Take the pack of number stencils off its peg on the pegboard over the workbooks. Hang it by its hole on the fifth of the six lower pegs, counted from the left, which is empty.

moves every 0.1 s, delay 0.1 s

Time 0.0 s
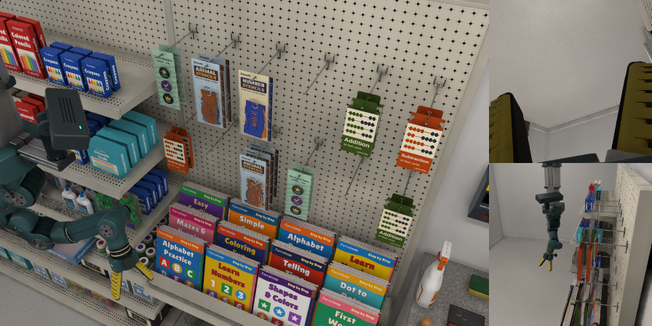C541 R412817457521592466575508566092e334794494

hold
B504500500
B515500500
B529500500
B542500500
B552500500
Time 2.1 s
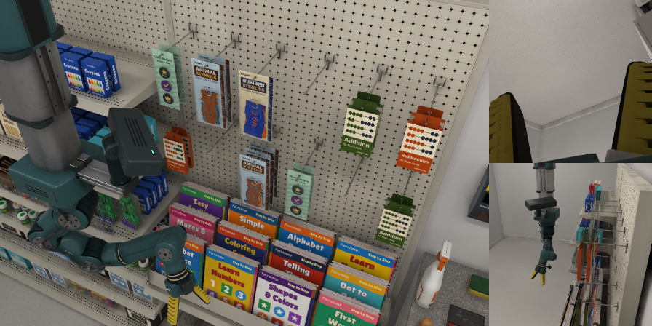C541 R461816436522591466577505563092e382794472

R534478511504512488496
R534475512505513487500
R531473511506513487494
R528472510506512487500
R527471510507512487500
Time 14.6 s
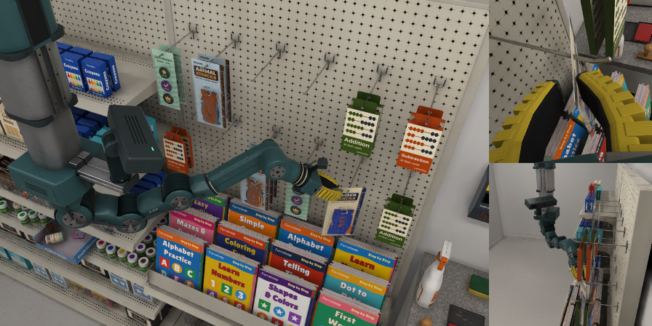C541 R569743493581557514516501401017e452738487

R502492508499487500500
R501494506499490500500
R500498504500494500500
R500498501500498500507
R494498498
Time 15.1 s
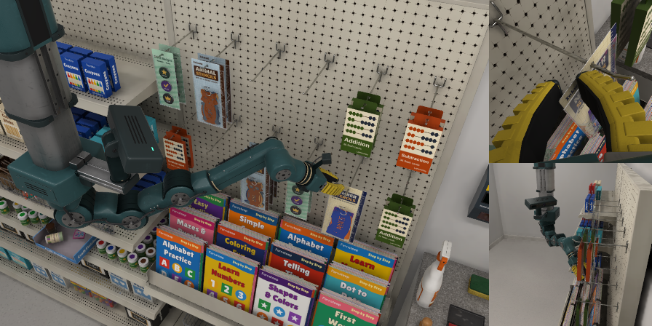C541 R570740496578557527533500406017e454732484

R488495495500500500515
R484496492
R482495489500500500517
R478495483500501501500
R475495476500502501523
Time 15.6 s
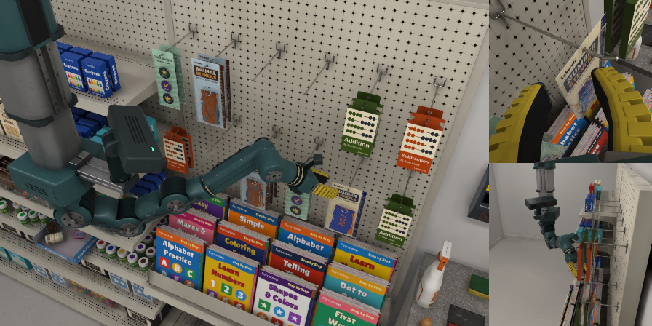C541 R562738492578557527533499406051e451737482

R473495473500502500500
R473496472500502500524
R473496473500502501500
R475495474500502501515
R481496480
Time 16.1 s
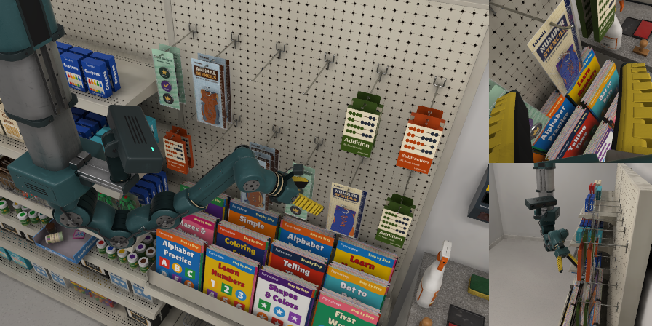C541 R548735478579557524529500404087e444746476

R487498486
R494499493
R498500498
hold
hold
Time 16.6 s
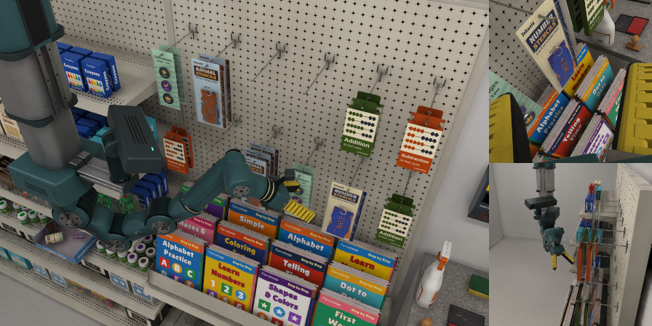C541 R543734473578557523529500404092e441749473

R500500500
hold
hold
hold
hold
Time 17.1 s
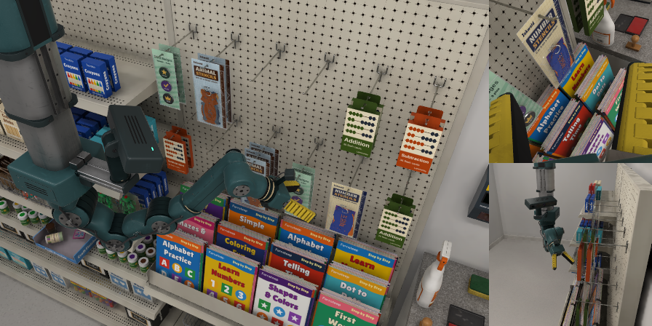C541 R543734473578558523529500404092e442749473

hold
hold
hold
hold
hold
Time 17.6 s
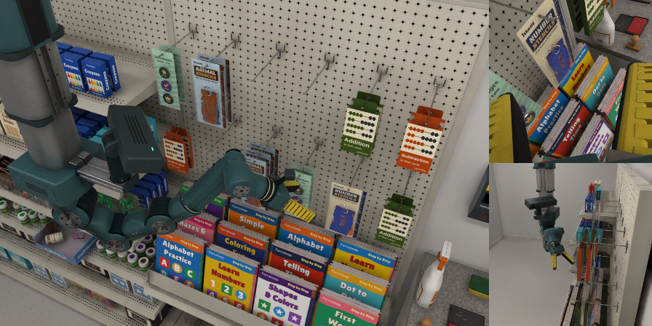C541 R543734473578558523529500404092e442749473

hold
hold
hold
hold
hold
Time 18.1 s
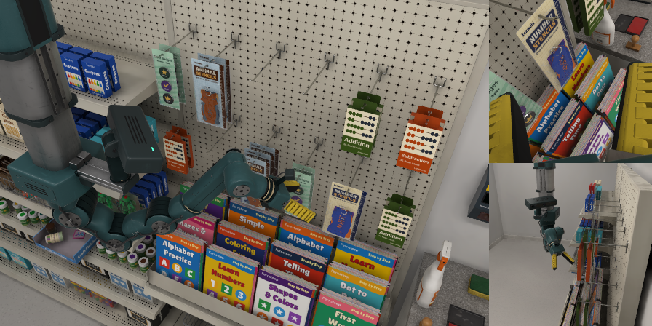C541 R543734473578558523529500404092e442749473

hold
hold
hold
hold
hold
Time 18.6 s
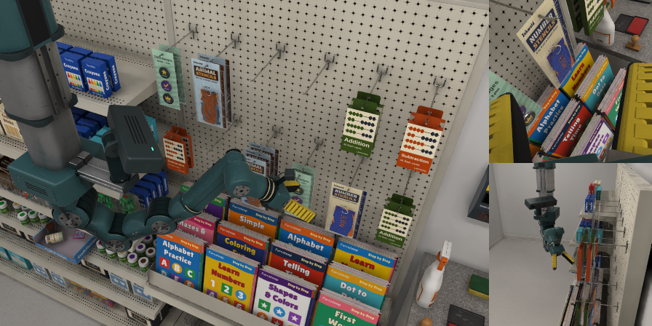C541 R543734473578558523529500404092e442749473

hold
hold
hold
hold
hold
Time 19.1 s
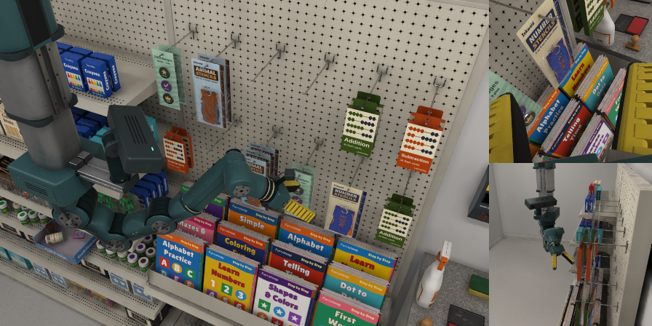C541 R543734473578558523529500404092e442749473

hold
hold
hold
hold
hold
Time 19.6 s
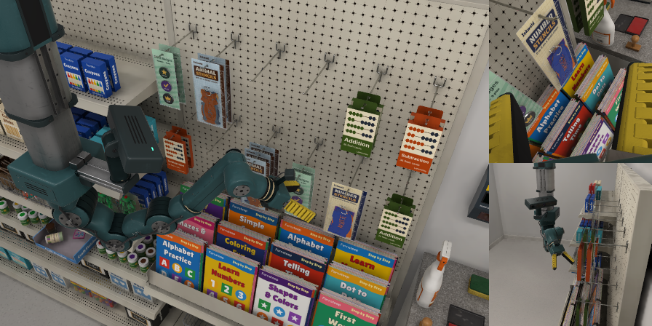C541 R543734473578558523529500404092e442749473

hold
hold
hold
hold
hold
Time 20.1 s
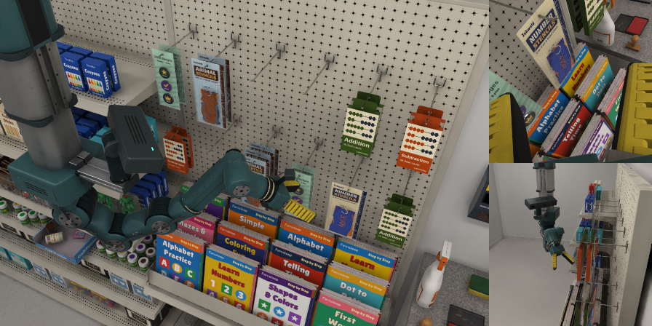C541 R543734473578558523529500404092e442749473

hold
hold
hold
hold
hold
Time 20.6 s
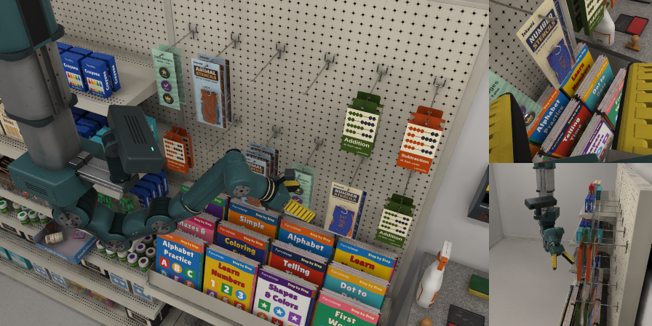C541 R543734473578558523529500404092e442749473

hold
hold
hold
hold
hold
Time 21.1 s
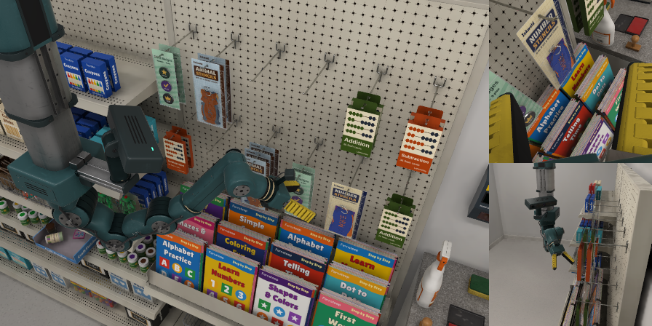C541 R543734473578558523529500404092e442749473

done
